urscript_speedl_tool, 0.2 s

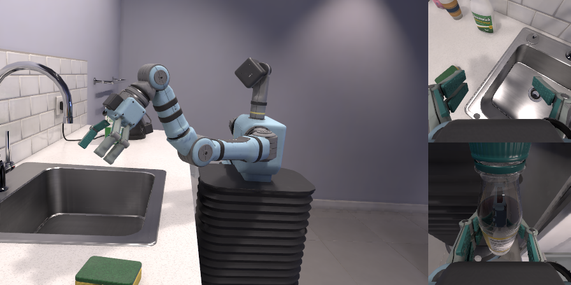R 23 647 1474, 9 44 -89, -99 0 -10, 60. L -256 190 669, -48 76 -45, -65 4 76, 120. Camera 1278, 2 21 98, 100 -9 0

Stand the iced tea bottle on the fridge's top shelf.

speedl(in_tool([-0.021, 0.125, -0.060, -0.43, 0.00, 0.21]), a=5) # right
rq_move(146) # right
speedl(in_tool([0.000, 0.000, 0.000, 0.00, 0.00, 0.00]), a=5) # left
rq_move(0) # left
